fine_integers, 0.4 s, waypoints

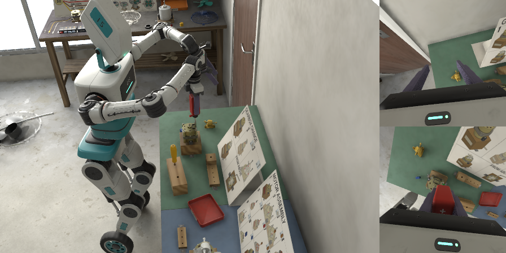R 463 16 281, -1 -1 -100, 52 -86 0, 42. L 524 317 279, 53 8 -84, 16 -99 0, 90. Base. Camera 777 -1526 1456, -17 76 -63, 98 18 -4
46267,1622,28125,30197,8421,-184,4186,52363,31746,27922,-29673,-2355,-8604,9018,0,0,0

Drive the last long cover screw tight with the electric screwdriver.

46259,1620,28024,30334,8078,-270,3195,52423,31731,27890,-29678,-2355,-8590,9018,-1,9,1
